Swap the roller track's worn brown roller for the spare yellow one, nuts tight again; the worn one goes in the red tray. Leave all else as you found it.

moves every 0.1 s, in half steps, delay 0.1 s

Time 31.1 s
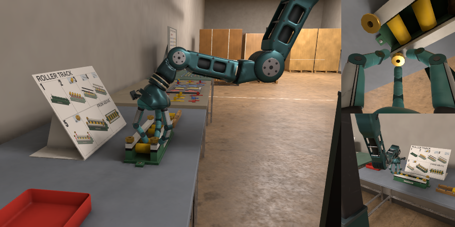C513 R489564448500600500594500533037t500473652i523513652m477513653e571512459

Rt500505500i496498500
Rt500504500i496498500m504498500
Rt500501500i499499500m501500500
Rt500504498i496498498m506497497
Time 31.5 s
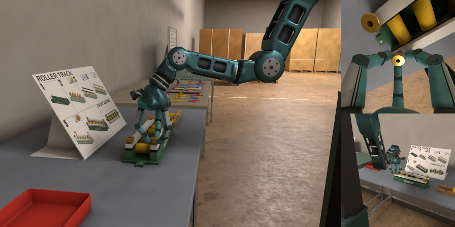C513 R489564447500600500594500533026t500479653i519511652m481511653e571512459

R500500502t500508496i491495495m511494494
Rt500506498i493496497m509495496
R500500502500484500500t500507497i492496496m510494495
R502500502502444500500t500509496i490494495m513493494
R502500502502408500500t500511495i487493494m515491492
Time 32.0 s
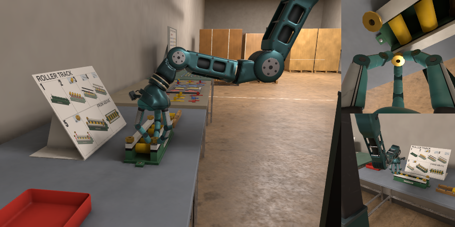C513 R489564447500600500591500542022t500481652i517510651m483510652e571511460

R500500502500392500500t500513494i485492492m517490491
R500500502498386498500t500514493i484491491m518489490
R500498502498386498500t500514493
R500498502500386500500i484490491
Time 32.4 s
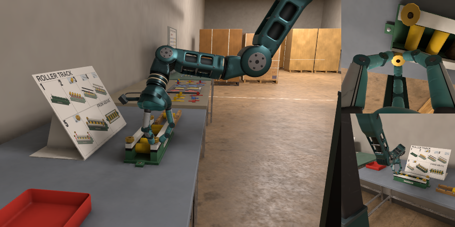C513 R489564448500600501534499594021t500481651i516509651m484509651e563508462

R498498502500386500500
R498498502500386498500
R498498502500386498500
R498498500500386498500
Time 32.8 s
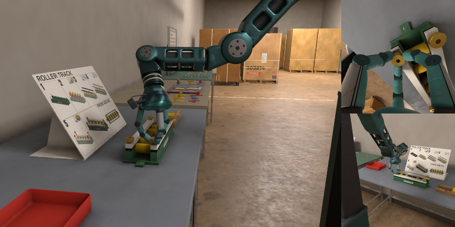C513 R489564448499600501453499588021t500481651i516509651m484509652e548498463

R498498500500386498500
R500498500500386498500
R500498500502386500500
R500498500502386500500
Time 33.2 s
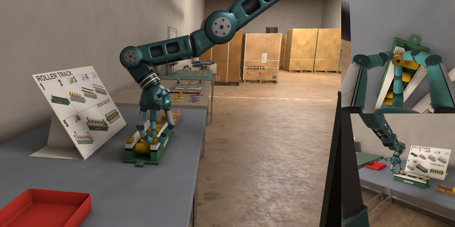C513 R489564448499600499403499524021t500481651i516509651m484509652e535484458

R500498500502386500500
R500498500502384500500
R500498500502386500500
R500498500504386500500
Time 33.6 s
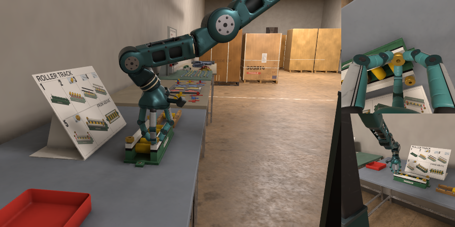C513 R489564448499600499417499444021t500481651i517510651m484509652e535483451

R502500500504386500500
R502500500502386500500
R502498500500388500500
R502498500500388500500
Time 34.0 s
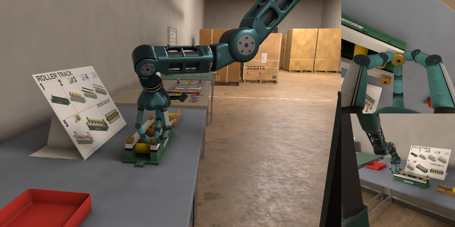C513 R489564448500600499487499401021t500481651i517510651m484509652e548496448

R502500500502388500500
R502500500502386500500
R502498502500386502500
R502500502498388502500
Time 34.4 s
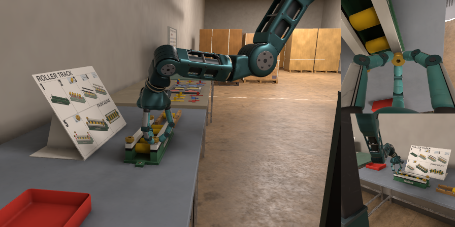C513 R489564447501600500565500424021t500481651i517510651m484509652e562506451

R502500502498388500500
R502498502500402500500
R500498502500442502500
hold
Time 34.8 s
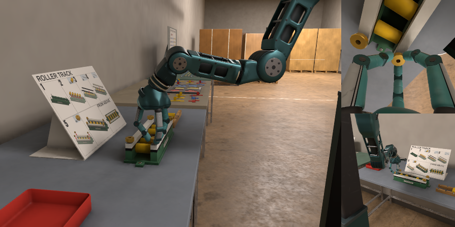C513 R489564447500600501599500488021t500481651i516510651m484509652e571511456

hold
Rt500512495i485491492m517490491
Rt500506498i493496497m508495497
Rt500499500i500500501m500500501
Ri501500500m499500500
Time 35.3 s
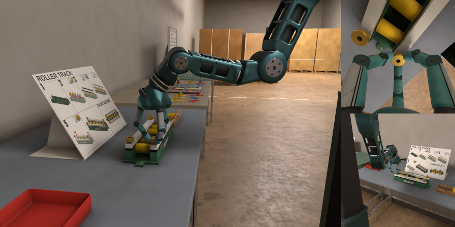C513 R489564447499600501600501491021t500481652i517510651m483510652e572512457

R502500502t500498499i501501499m499501499
Rt500498499i502501499
R500502500498500498500t500496500i503502500m498501499
Rt500492501i507504501m493504500
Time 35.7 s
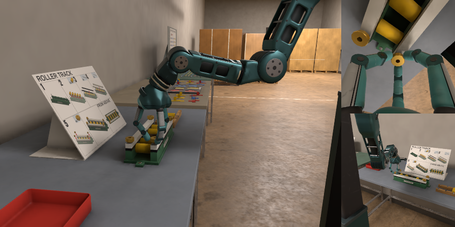C513 R489564448499600501600501491026t500478651i518510651m481511652e572512457

Rm492505500
Ri505503501m494503500
Rm498501500
Rt500499500
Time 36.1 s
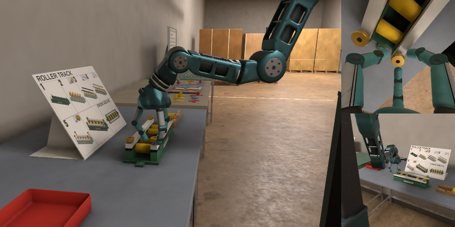C513 R489564448500600500600500491042t500471652i525514652m474515652e571511457

R500498500
R500490500
R502482500
R504476510500512500500
R503476524500526500500
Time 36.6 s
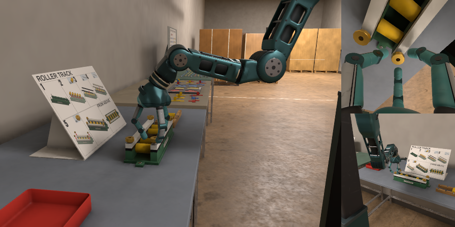C513 R489562448500600500600500491043t500470652i526515652m473515652e571511457

R506484546500546500500
R509494566500564500500
R514502585500578500500
R514502595500588500500
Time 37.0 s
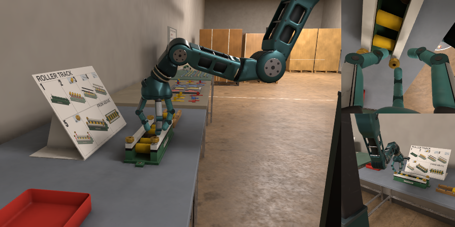C513 R490559457500600500592500460043t500470652i526515652m473515652e571512458

R514500599500594498500
R514500601502596498500
R514502603502596498500
R516502603502596500500
